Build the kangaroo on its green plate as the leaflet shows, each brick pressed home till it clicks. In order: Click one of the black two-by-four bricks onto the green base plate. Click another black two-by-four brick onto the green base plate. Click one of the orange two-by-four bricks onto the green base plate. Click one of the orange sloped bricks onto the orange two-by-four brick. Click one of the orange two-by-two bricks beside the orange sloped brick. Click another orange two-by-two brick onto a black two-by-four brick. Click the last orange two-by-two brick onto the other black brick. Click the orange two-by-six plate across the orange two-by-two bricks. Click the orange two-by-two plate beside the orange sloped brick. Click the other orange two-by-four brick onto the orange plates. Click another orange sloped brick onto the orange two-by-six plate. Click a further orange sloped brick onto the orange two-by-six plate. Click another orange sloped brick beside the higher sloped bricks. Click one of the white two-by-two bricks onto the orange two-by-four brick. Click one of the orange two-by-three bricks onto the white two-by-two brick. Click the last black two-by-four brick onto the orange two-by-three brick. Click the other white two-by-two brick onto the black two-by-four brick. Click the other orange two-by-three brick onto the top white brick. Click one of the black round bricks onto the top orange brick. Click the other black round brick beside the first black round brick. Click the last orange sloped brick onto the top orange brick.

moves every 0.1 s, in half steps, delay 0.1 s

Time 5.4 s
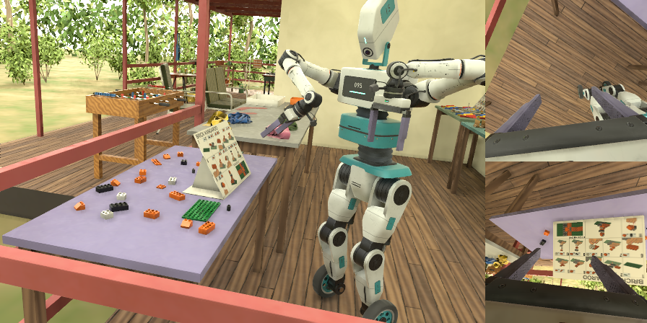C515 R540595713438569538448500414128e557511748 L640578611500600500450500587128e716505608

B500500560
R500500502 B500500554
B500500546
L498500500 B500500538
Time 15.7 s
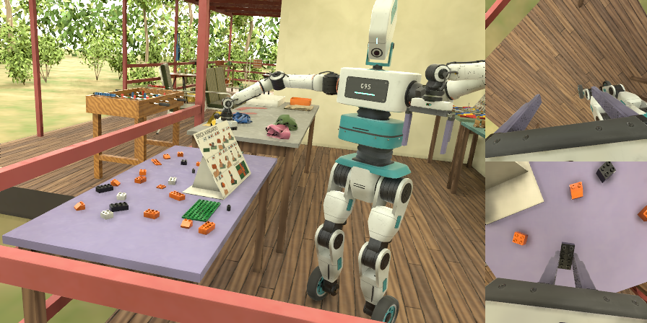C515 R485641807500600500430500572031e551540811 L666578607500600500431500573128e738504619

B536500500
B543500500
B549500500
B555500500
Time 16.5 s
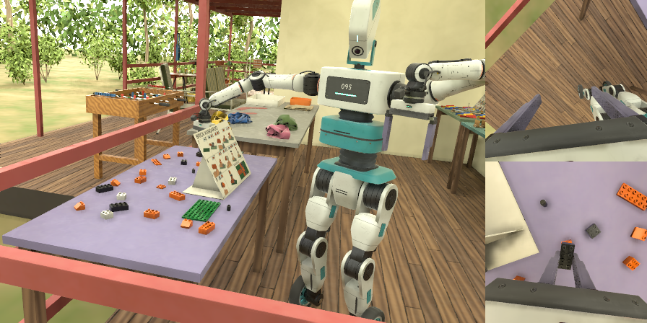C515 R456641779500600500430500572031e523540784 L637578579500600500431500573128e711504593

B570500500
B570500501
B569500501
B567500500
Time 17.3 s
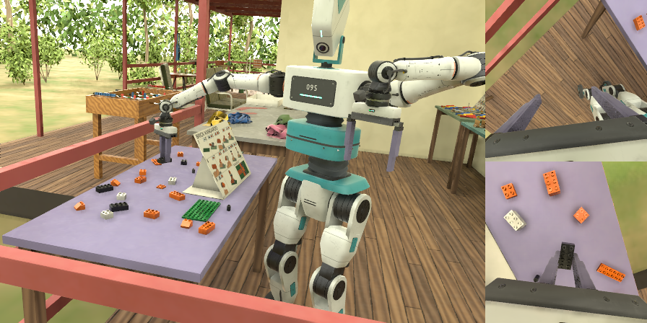C515 R411641736500600500430500571031e475540739 L592578536500600500431500573128e664504549

B544500501
B537500501
B530500500
R502498500 B522500500
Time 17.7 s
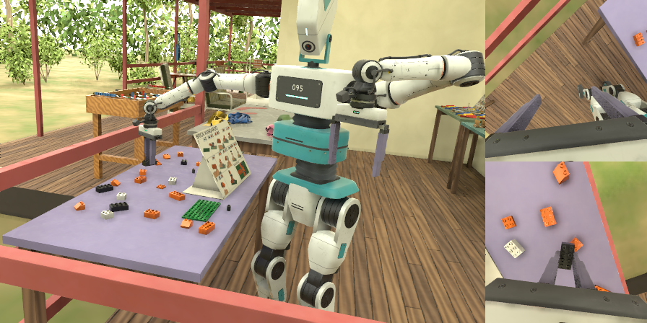C515 R398641724500600500430500571031e465540729 L580578525500600500431500572128e654504539

B513500500
B505500501
B500500507
B499500520
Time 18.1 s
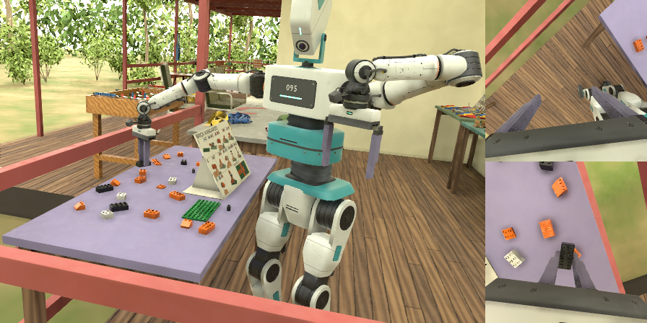C515 R394641720500600500430500571031e461540725 L576578520500600500431500572128e649504535

R499500498 B500500534
B501500547
R499500496 L502500499 B501500557
B500500566
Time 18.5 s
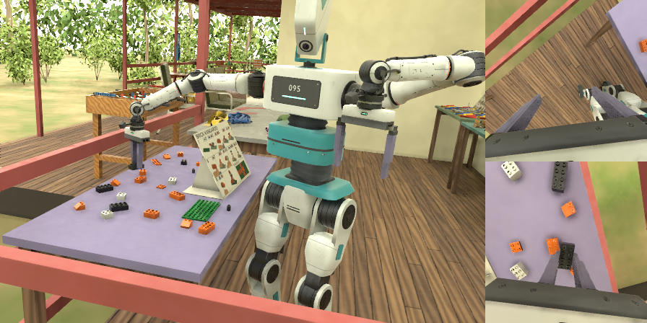C515 R386641698500600500422500563031e450540708 L590578522500600500423500564128e664505547

B500500571
B500500573
L500500500 B500500572
B500500569
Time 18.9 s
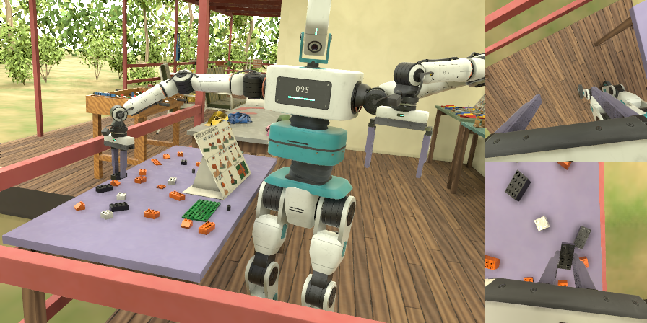C515 R378641657500600500410500544031e439540680 L616578528500600500411500546128e683505569

R500500500 B500500562
B500500553
B500500542
R500500502 L498500500 B500500529
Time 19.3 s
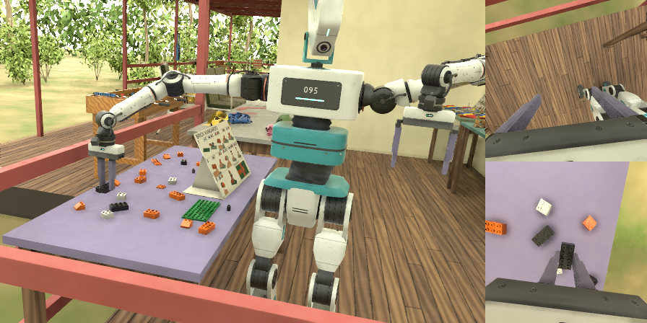C515 R379641621500600501404500528031e434540657 L636578538500600500404500529128e694505588

R499500504 B500500514
R499500506 L498500500
hold
R500500500
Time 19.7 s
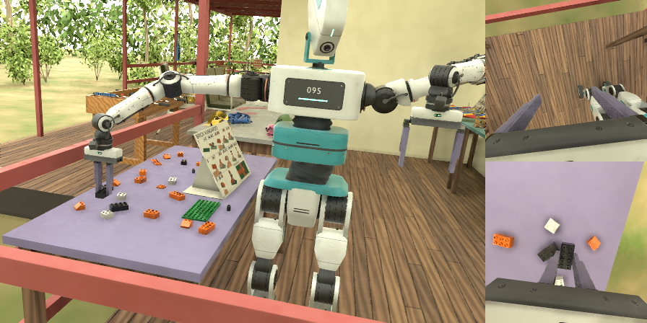C515 R380641615500600500403500524031e434540655 L639578540500600500403500525128e695504591

L500500500
hold
hold
R522500503
R548500508
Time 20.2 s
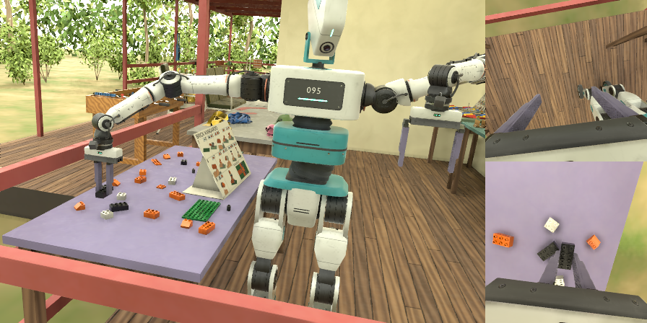C515 R380641615500600500403500524031e434540654 L639578540500600500403500525128e694504591

R577500515
R599500516
R613502518
R621504520
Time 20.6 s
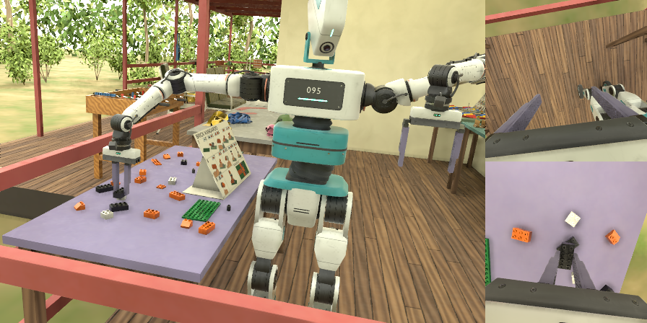C515 R398641618499600500403499524031e437537669 L639578540500600500403500526128e694504591

R622504522e526492562
R622504522e525494556
R622506522500502498500e522494543
R621508520e517490529
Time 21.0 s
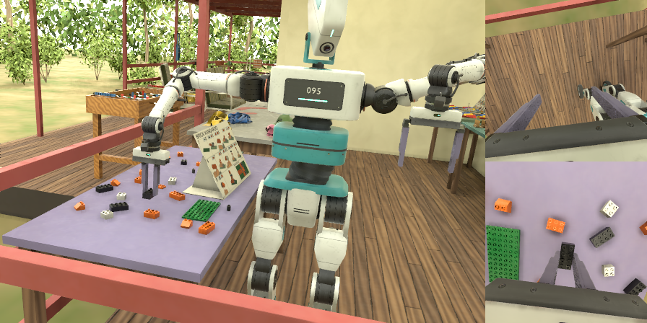C515 R425642622499600500403499524031e443536683 L639578540500600500403500526128e694504591

R621510520e513492522
R621512520e508492516
R614516520e501498504
R603520517
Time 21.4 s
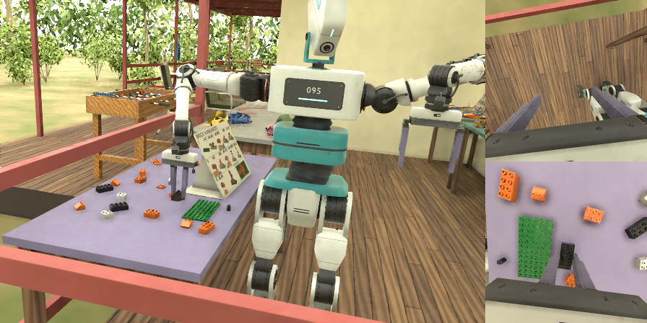C515 R451644627499600500403499525031e446534688 L639578540500600500403500525128e694504591

R570528509
R535532507e480498466
R514520503e486498474
Re496498493
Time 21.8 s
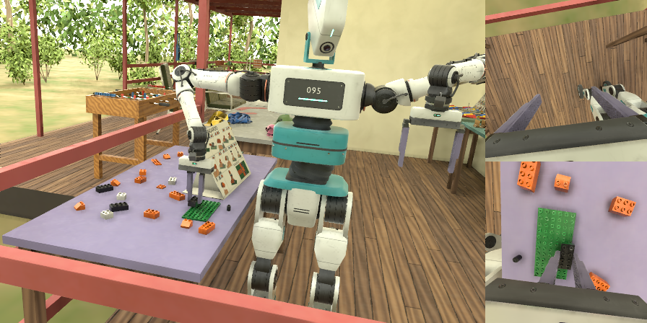C515 R464650629500600500403500525031e443534683 L639578540500600500403500525128e694504591

R500500500
hold
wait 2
R503504503
R505508503498498500500e497496489
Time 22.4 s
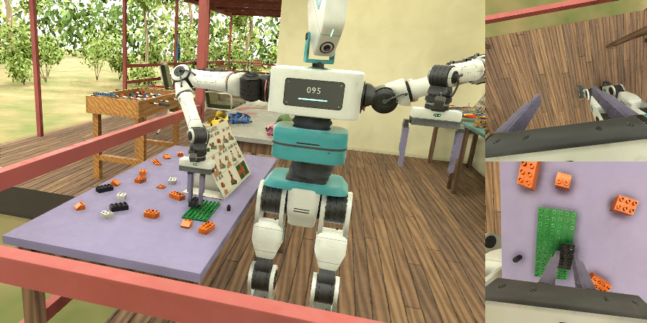C515 R464650629500600500403500525031e442534682 L639578540500600500403500526128e694504591

R505508503e495494486
Re497496489
R500504500
R500506500
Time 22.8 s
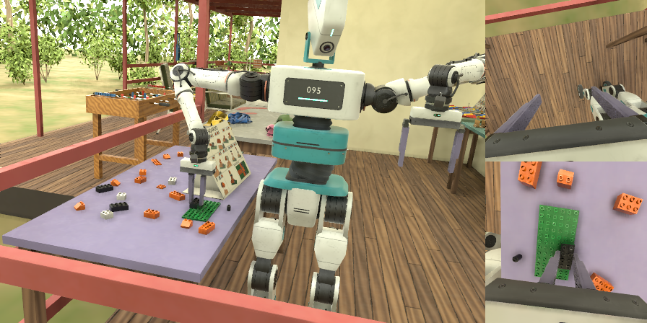C515 R465652630500600499403500524031e441533680 L639578540500600500403500525128e695504591

R500512500
R500520500
R500526500
R500528500
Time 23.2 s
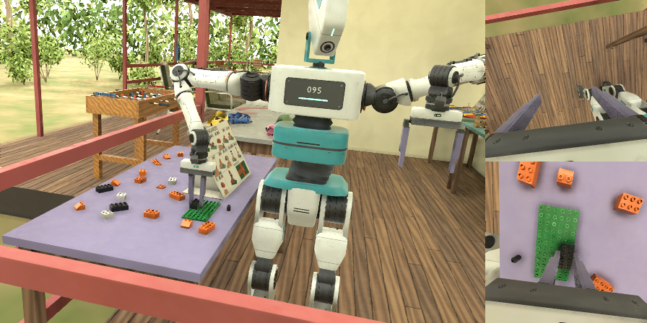C515 R465653630499600499403499524031e441533678 L640578540500600500403500526128e695504591

hold
R500524500
R500514500e496500484
R500504500
R500502500
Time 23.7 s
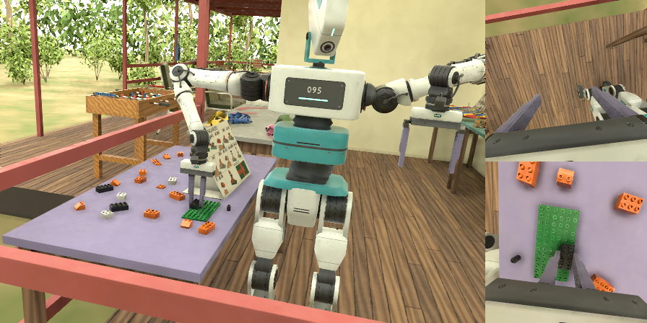C515 R465653630499600499403499524031e440533678 L640578540500600500403500526128e695504591

hold
hold
hold
R500502500500500498515
R500502500500500498509
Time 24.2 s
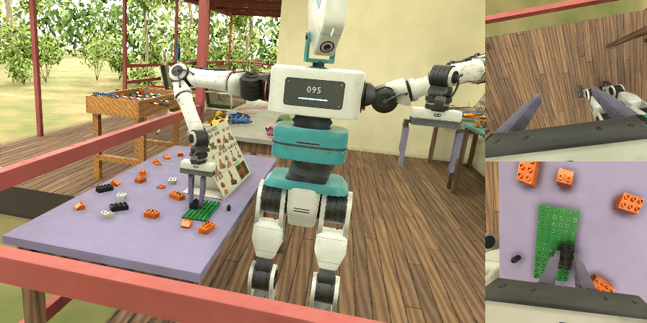C515 R465653630500600499403500524031e440533678 L639578540500600500403500525128e695504591

hold
hold
hold
hold
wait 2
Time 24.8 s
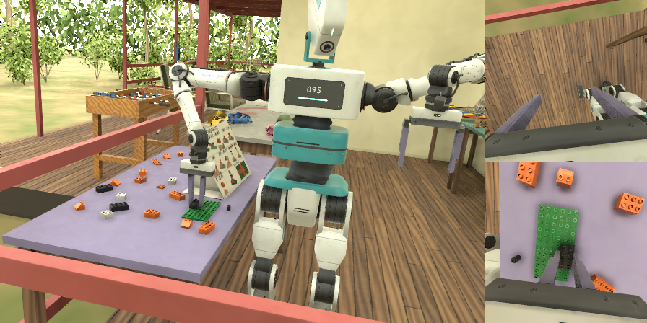C515 R465653630500600499403500524039e440533678 L639578540500600500403500526128e695504591

R502498500
R500478500
R495460497502496500500
R476454480502476500500
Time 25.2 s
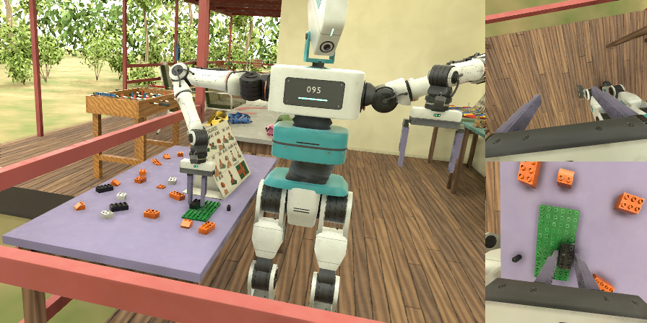C515 R465650630500600500403500524040e442531681 L639578540500600500403500526128e695504591

R452460461502454500500
R438474450504438501500
R435486447504428501513
R437494447504424501500
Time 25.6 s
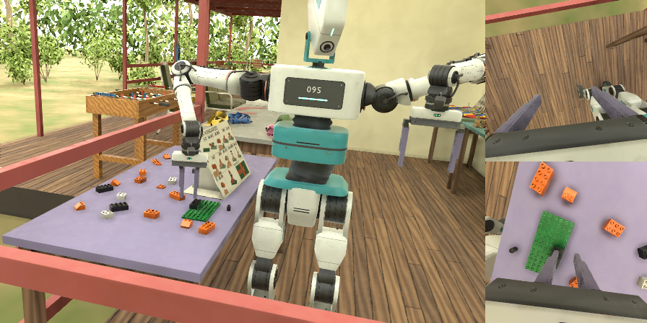C515 R456643622500600501400500494040e442530680 L639578540500600500403500525128e695504591

R440496450504424501500
R444496453504426501500
R445498455501426502500
R445498455501424504500
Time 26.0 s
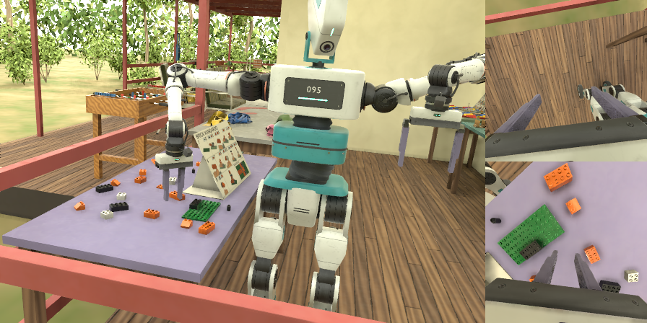C515 R443642611498600504419501441052e438533672 L639578540500600500403500526128e695504591

R445498455501424504500
R447498456501424504500
R447500456501424504500
R444500453501426504500
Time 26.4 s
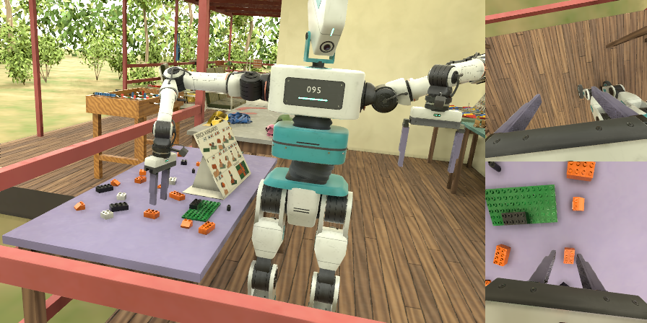C515 R430641600494600502470500405053e436537664 L639578540500600500403500526128e695504591

R444500451501426504500
R443498449499424504500
R439498448499424504500
R437500445497428505500
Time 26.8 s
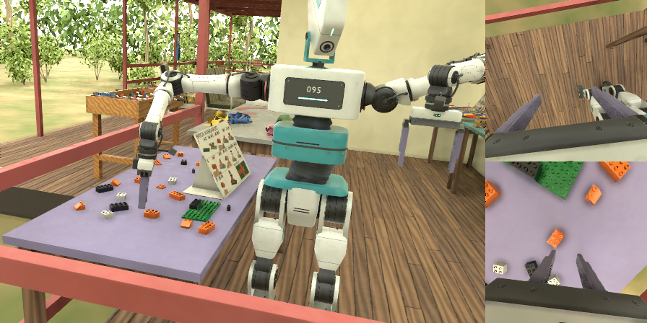C515 R417641590492600498526500403053e434540656 L639578540500600500403500526128e695504591

R439500446497434503500
R448500454499450504500
R462500464499466504500
R480500483500482502500
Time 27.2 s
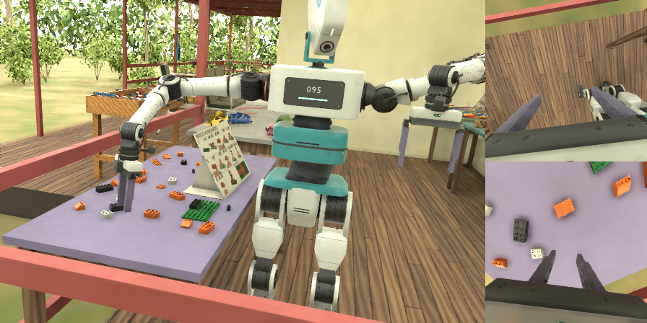C515 R406641580492599493562500421053e434543649 L639578540500600500403500526128e695504591

hold
hold
R500500500
B500500499
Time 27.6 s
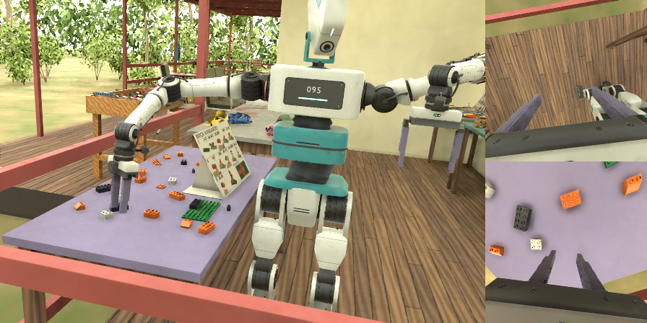C515 R403641578492599492568500427053e434544647 L639578540500600500403500526128e695504591

B500500489
R500500500 B500500472
R497500503 L498500500 B500500455
B500500446
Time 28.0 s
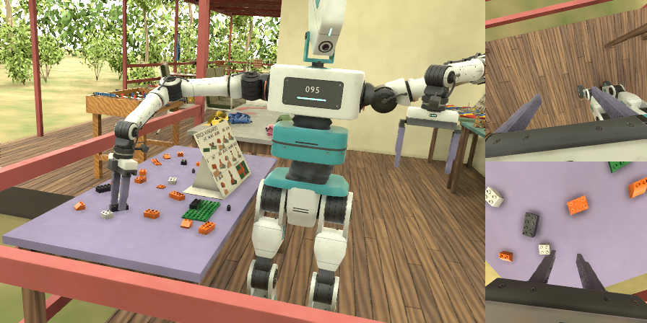C515 R399641591491599493562500421053e435544658 L631578535500600500406500533128e690504582

L498500500 B500500446
B500500456
B500500473
hold
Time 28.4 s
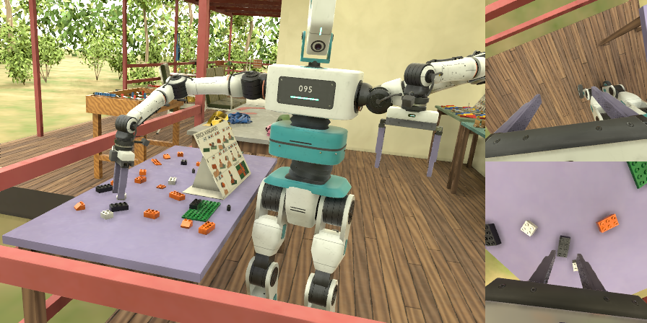C515 R393641613490599494552500414053e437543674 L617578529500600500410500544128e682503568

R501500496 L502500500
hold
hold
L500500500
